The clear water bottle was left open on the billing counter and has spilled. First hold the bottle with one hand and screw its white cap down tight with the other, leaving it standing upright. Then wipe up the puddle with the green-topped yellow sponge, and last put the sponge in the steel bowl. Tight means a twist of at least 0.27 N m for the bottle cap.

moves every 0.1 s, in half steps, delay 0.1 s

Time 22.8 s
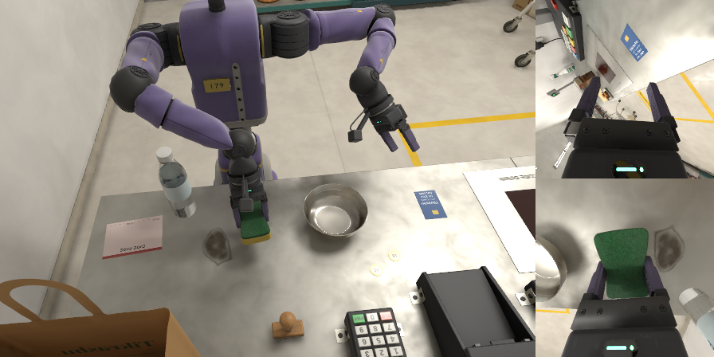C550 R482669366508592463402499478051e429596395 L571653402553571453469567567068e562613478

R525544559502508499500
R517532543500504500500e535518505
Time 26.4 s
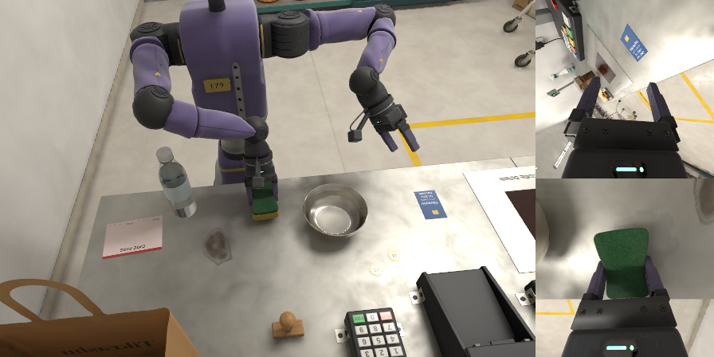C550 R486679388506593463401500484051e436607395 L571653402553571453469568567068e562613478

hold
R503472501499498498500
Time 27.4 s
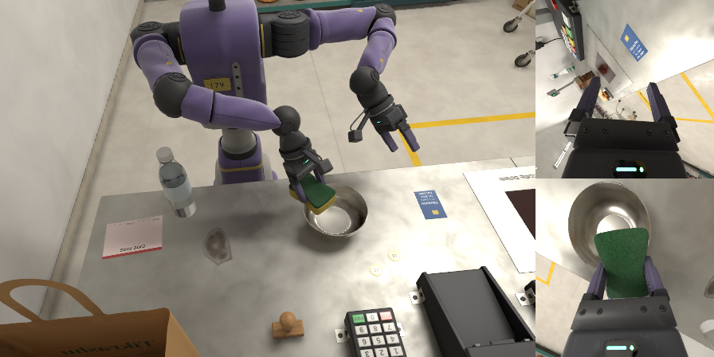C550 R518662379534589471428505431051e446603398 L571653402553571454469567567068e562612478

R547492490493474492500
R528494495494484496500
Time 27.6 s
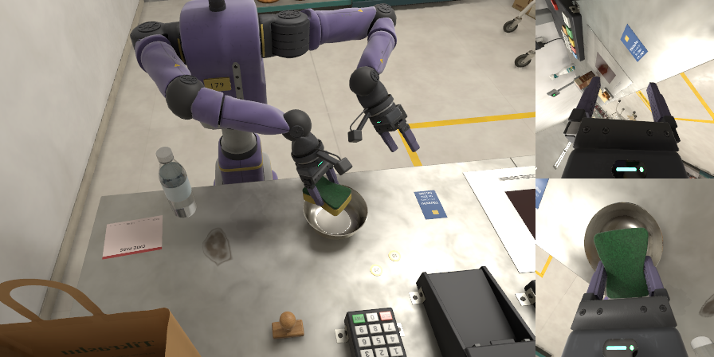C550 R525661377540588473437505423051e451606400 L571653402553571453469567567068e562612478

R512498498497492497500
R504498501
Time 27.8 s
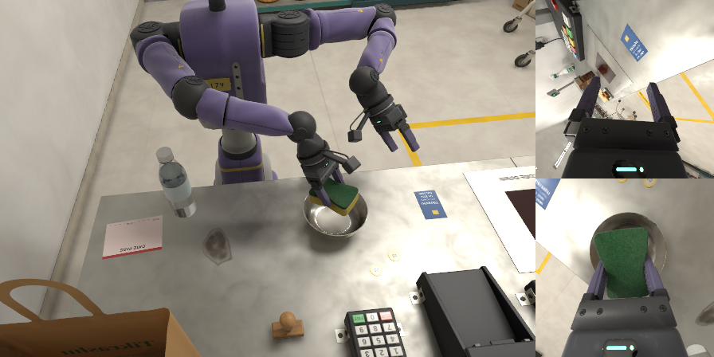C550 R528661376542587474441504419051e454608402 L571653402553571453469568567068e562612478

R499498503
hold
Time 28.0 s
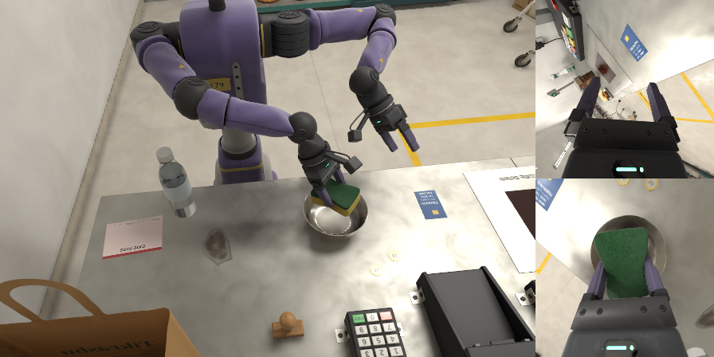C550 R529660376542587474441505419051e455608402 L571653402553571453469567567068e562612478

hold
R498510501
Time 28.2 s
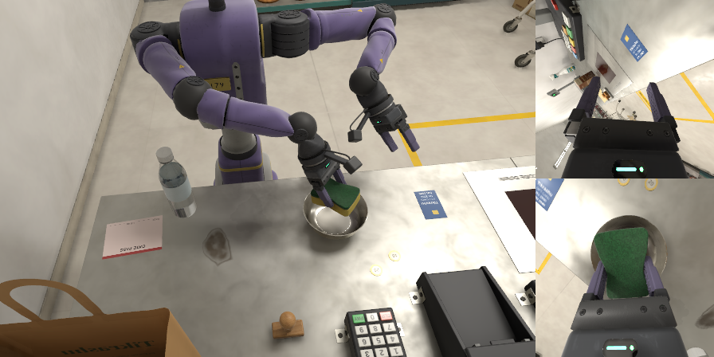C550 R529661376543587474441505419051e454608402 L571653402553571453469567567068e562612478

R502524499500498500500
R501534502
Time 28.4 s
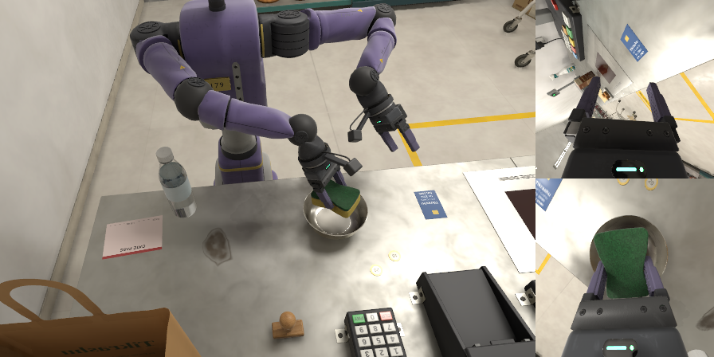C550 R529663375543587474442505419051e455609402 L571653402553571453469567567068e562612478

R499540503
R497542503
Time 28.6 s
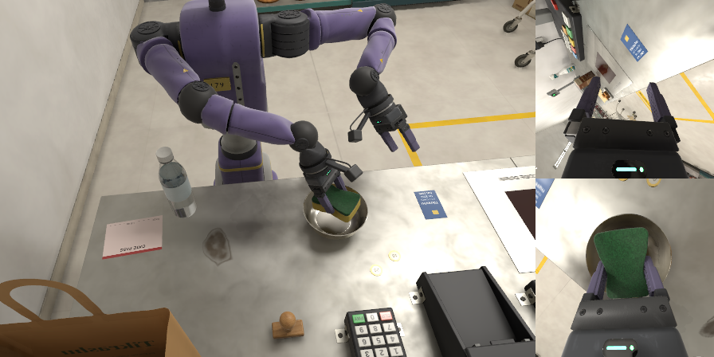C550 R530667375543587475442505419051e456612403 L571653402553571453469567567068e562612478

R495540504e506550511
R497532503e507556514
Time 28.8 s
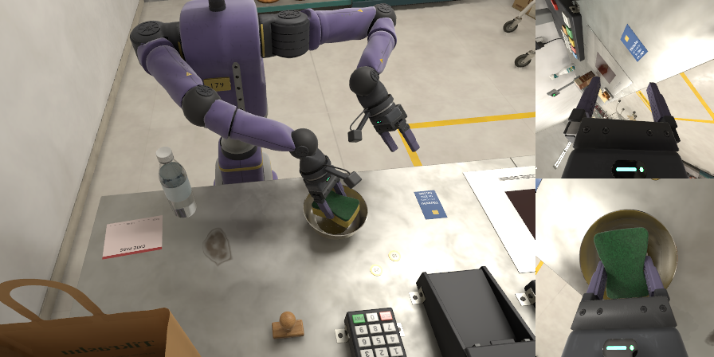C550 R530672375543587475442505418051e457615404 L571653402553571453469567567068e562612478

R494526502e505546515
R493514505e503526509
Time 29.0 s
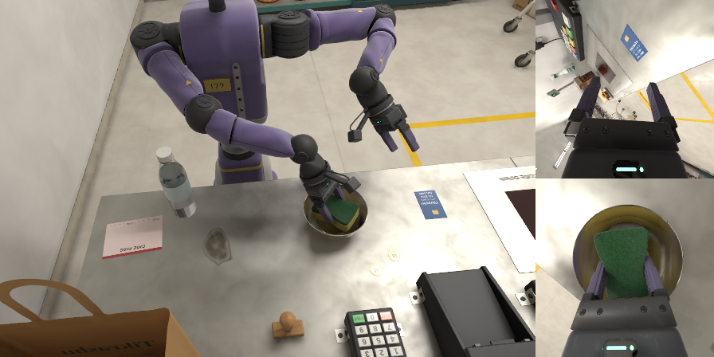C550 R530676375543587475442505419051e457621405 L571653402553571453469567567068e562612478

R495502504
hold
